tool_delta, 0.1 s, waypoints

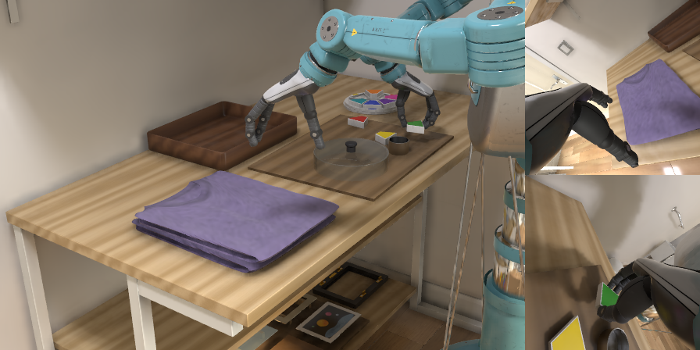R 362 635 1735, 0 100 0, 100 0 -6, 36, tips 15 20 124, 21 71 125, 4 71 125. L 27 465 1201, 0 100 0, 94 0 -33, 96, tips 15 12 123, 21 -106 124, 4 -106 125. Base. Camera 698, -1 40 91, 100 4 0

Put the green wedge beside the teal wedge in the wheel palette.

R529488470500500532485t501516497i500490498m500494498 L499500500 B500500500
